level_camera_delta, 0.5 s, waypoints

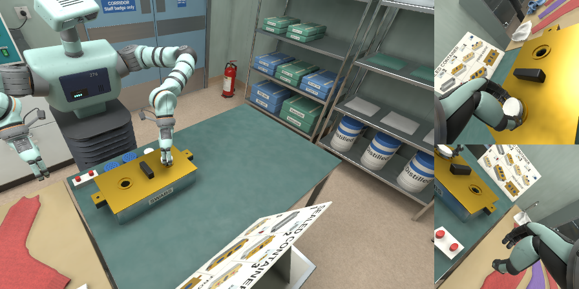R -491 539 473, -2 100 3, 65 3 -76, 34, tips 13 16 104, 18 63 105, 3 63 105. L -144 575 586, 1 100 0, -25 0 97, 34, tips 14 -13 104, 17 -60 105, 3 -60 105. Base. Camera 1517, 4 65 76, 100 -6 0

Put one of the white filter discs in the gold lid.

R500500500500500500501i500500500m500500500 L500507500500500500485t500485498i500509498m500505499 B500500500
